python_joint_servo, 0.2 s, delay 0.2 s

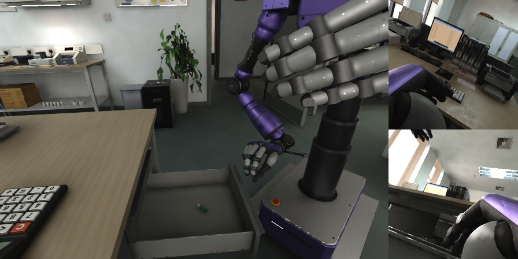R joints 8 30 -91 87 94 94 -42, 437 -189 525, 84 9 -53, 54 -26 80, 24, tips 27 54 218, 41 105 220, 11 104 219, -17 71 115, -37 68 104. L joints 30 14 -17 123 43 -72 61, 729 31 1095, 6 -87 -49, -100 -3 -7, 168, tips 26 18 216, 37 -182 218, 7 -183 219, -22 -184 213, -49 -181 180. Torso joints 452. Camera 1131 188 1141, -59 -68 -44, -75 66 -3
right.servo_j([0.145, 0.517, -1.585, 1.514, 1.638, 1.642, -0.729])
right.gripper.move(0.024)
right.move_thumb(0.027, 0.054, 0.218)
right.move_index(0.041, 0.105, 0.220)
right.move_middle(0.011, 0.104, 0.219)
right.move_ring(-0.017, 0.071, 0.115)
right.move_little(-0.037, 0.068, 0.104)
left.servo_j([0.526, 0.251, -0.294, 2.152, 0.751, -1.263, 1.071])
left.gripper.move(0.168)
left.move_thumb(0.026, 0.018, 0.216)
left.move_index(0.037, -0.182, 0.218)
left.move_middle(0.007, -0.183, 0.219)
left.move_ring(-0.022, -0.184, 0.213)
left.move_little(-0.049, -0.181, 0.180)
torso.move(0.452)

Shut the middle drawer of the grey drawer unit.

right.servo_j([0.105, 0.302, -1.515, 1.130, 1.679, 1.740, -0.687])
right.gripper.move(0.006)
right.move_thumb(0.027, 0.070, 0.215)
right.move_index(0.040, 0.097, 0.218)
right.move_middle(0.011, 0.099, 0.217)
right.move_ring(-0.017, 0.071, 0.112)
right.move_little(-0.037, 0.069, 0.101)
left.servo_j([0.523, 0.250, -0.293, 2.153, 0.749, -1.260, 1.070])
